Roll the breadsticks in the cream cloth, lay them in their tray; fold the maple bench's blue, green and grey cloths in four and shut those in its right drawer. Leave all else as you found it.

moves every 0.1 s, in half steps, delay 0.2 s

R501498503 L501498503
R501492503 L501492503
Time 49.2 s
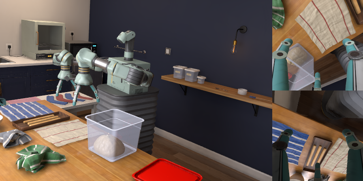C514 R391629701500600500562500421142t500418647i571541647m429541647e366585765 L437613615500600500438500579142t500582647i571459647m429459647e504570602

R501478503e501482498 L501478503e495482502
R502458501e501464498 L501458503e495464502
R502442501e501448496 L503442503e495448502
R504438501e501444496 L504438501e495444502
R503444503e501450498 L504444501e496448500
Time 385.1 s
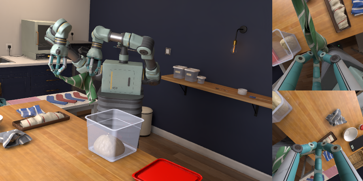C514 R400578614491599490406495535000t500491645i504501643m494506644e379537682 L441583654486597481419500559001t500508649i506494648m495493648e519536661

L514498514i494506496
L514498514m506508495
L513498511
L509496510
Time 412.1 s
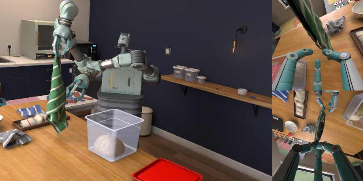C514 R403552609482597482558496419000t500491646i504501643m494506645e393531677 L419611623463559428411501546031t500523646i520488646m480488646e507556652

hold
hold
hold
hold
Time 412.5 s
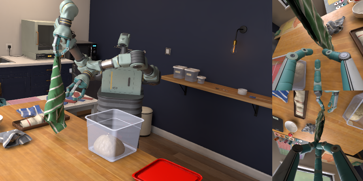C514 R403552609482597482558496419000t500491646i504501643m494506645e393531677 L419611623463559428411501546031t500523646i520488646m480488646e507556652

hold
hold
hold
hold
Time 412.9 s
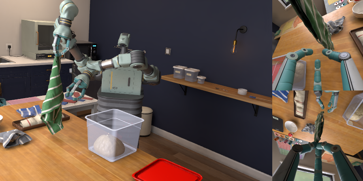C514 R403552609482597482558496419000t500491646i504501643m494506645e393531677 L419611623463559428411501546031t500523646i520488646m480488646e507556652

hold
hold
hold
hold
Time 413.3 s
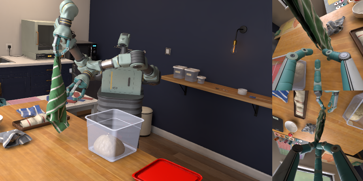C514 R403552609482597482558496419000t500491646i504501643m494506645e393531677 L419611623463559428411501546031t500523646i520488646m480488646e507556652

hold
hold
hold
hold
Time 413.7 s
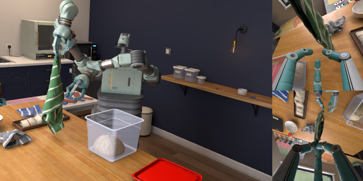C514 R403552609482597482558496419000t500491646i504501643m494506645e393531677 L419611623463559428411501546031t500523646i520488646m480488646e507556652

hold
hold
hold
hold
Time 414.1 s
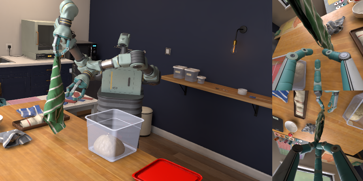C514 R403552609482597482558496419000t500491646i504501643m494506645e393531677 L419611623463559428411501546031t500523646i520488646m480488646e507556652

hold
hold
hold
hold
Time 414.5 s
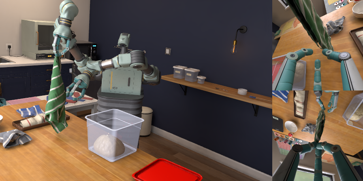C514 R403552609482597482558496419000t500491646i504501643m494506645e393531677 L419611623463559428411501546031t500523646i520488646m480488646e507556652

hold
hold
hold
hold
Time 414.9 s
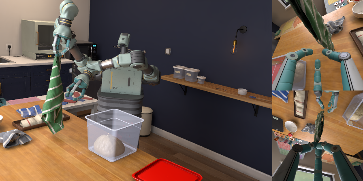C514 R403552609482597482558496419000t500491646i504501643m494506645e393531677 L419611623463559428411501546031t500523646i520488646m480488646e507556652

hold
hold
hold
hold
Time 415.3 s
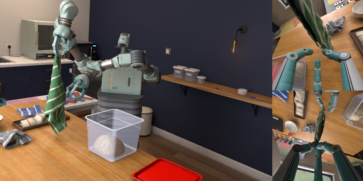C514 R403552609482597482558496419000t500491646i504501643m494506645e393531677 L419611623463559428411501546031t500523646i520488646m480488646e507556652

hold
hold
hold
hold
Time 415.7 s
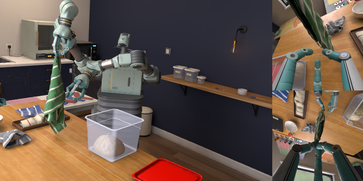C514 R403552609482597482558496419000t500491646i504501643m494506645e393531677 L419611623463559428411501546031t500523646i520488646m480488646e507556652

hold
L503480493500510500500t500503500i503498500m497498500
L502464484499520502500t500505500i504498500m496498500
L501442470499532504500t500506500i506497500m494497500
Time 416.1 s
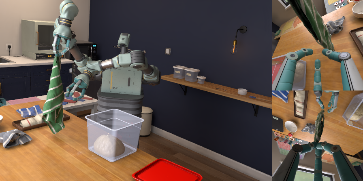C514 R403552609482597482558496419000t500491646i504501643m494506645e393531677 L419611623463559428412501547031t500523646i520488646m480488646e507556652

L502430462498540506500i504498500m496498500
L502422456494546509500t500506500i506497500m494497500
L501420455494546510500t500504500i504498500m496498500
L500428461491542512500t500507500i506496500m494496500
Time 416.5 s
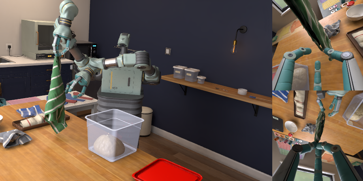C514 R403552609482597482558496419000t500491646i504501643m494506645e393531677 L419603619450558435421500561043t500530646i526485646m474485646e519557647

L501440470492532510500i505497500
L501460481493522508500
hold
hold
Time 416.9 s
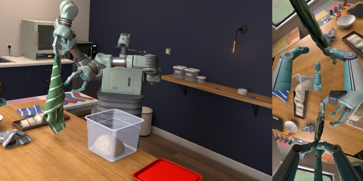C514 R403552609482597482558496419000t500491646i504501643m494506645e393531678 L418592612434552446436500577058t500537646i532482646m468482646e528560644

hold
hold
hold
hold
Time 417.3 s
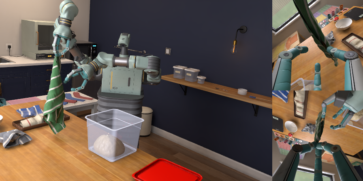C514 R403552609482597482558496419000t500491646i504501643m494506645e393531678 L418590611432550447439500579060t500538646i533481646m467481646e529561644

hold
hold
hold
hold
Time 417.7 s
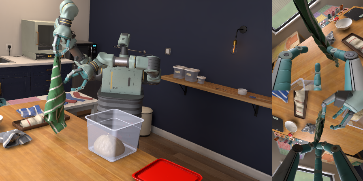C514 R403552609482597482558496419000t500491646i504501643m494506645e393531678 L418590611432550447439500579060t500538646i533481646m467481646e529561644

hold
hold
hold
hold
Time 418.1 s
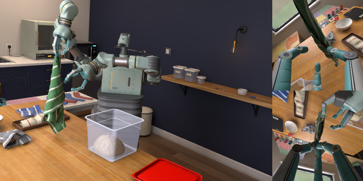C514 R403552609482597482558496419000t500491646i504501643m494506645e393531678 L418590611432550447439500579060t500538646i533481646m467481646e529561644

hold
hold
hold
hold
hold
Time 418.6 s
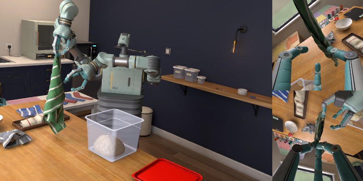C514 R403552609482597482558496419000t500491646i504501643m494506645e393531678 L418590611432550447439500579060t500538646i533481646m467481646e529561644

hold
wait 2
L500498500
L496498494
L492498488
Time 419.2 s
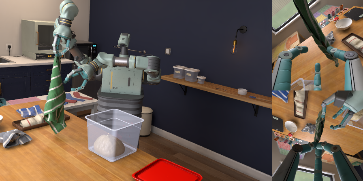C514 R403552609482597482558496419000t500491646i504501643m494506645e393531678 L418590611432550447439500579060t500538646i533481646m467481646e529561644

L489498485
L490498483
L491500486
L493500486
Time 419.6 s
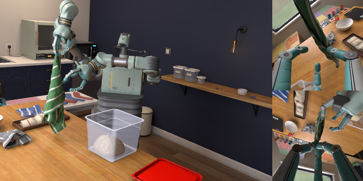C514 R403552609482597482558496419000t500491646i504501643m494506645e393531678 L416590609432550447439500579060t500538646i533481646m467481646e527562644

L494500489
L494500489500500500500
L496502490
L496504490
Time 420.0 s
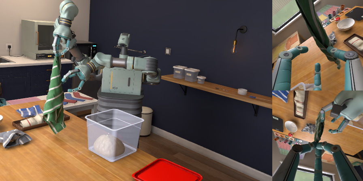C514 R403552609482597482558496419000t500491646i504501643m494506645e393531678 L414591606432550447439500579060t500538646i533481646m467481646e525563643

L499506491
L500506494
L501506496
L503508499
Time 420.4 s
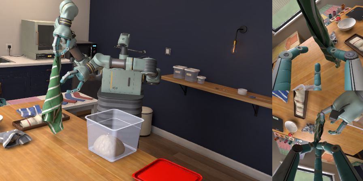C514 R403552609482597482558496419000t500491646i504501643m494506645e393531678 L413592604432551447439500579060t500538646i533481646m467481646e524564643

L504512501
L505516504
L505520504
L507522505
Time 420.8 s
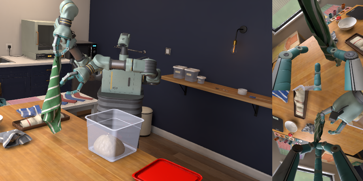C514 R403552609482597482558496419000t500491646i504501643m494506645e393531678 L414594604432551447439500579060t500538646i533481646m467481646e524565643

L506524507
L506524507
L506522507
L507518505
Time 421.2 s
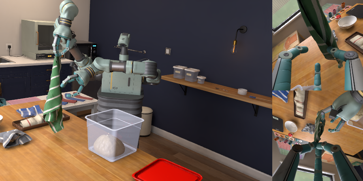C514 R403552609482597482558496419000t500491646i504501643m494506645e393531678 L414598604432550447439500579060t500538646i533481646m467481646e525568642

L507514505
hold
hold
hold
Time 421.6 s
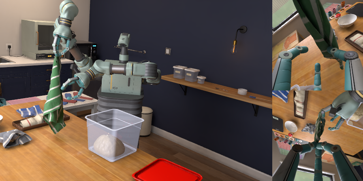C514 R403552609482597482558496419000t500491646i504501643m494506645e393531678 L415601605432551447439500579060t500538646i533481646m467481646e525570641

hold
hold
hold
hold
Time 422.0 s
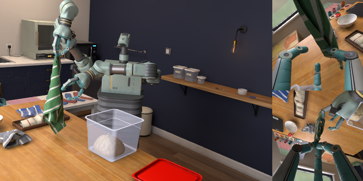C514 R403552609482597482558496419000t500491646i504501643m494506645e393531678 L415602605432551447439500579060t500538646i533481646m467481646e525570641

hold
hold
hold
L507496509
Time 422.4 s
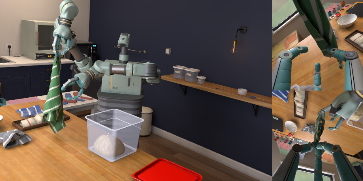C514 R403552609482597482558496419000t500491646i504501643m494506645e393531678 L415602605432551447439500579060t500538646i533481646m467481646e525570641

L510494517500498500500
L516490524500496500500
L519488529500496500500
L520486532500496500500
